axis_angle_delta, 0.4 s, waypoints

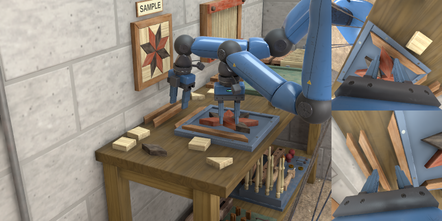R 615 21 67, 15 -3 -99, -97 19 -16, 47. L 377 106 73, -1 0 -100, 90 44 -1, 39. Base. Camera -103 1246 580, 50 -79 -36, -85 -52 -4

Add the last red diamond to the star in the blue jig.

right position: 4.2 -0.5 -1.5; rotation: -0.05 -0.29 0.96 10.3
left position: 1.8 -2.8 -0.3; rotation: -0.02 -0.01 -1.00 24.7; gripper: 3.5
base: 0.0 0.0 0.0
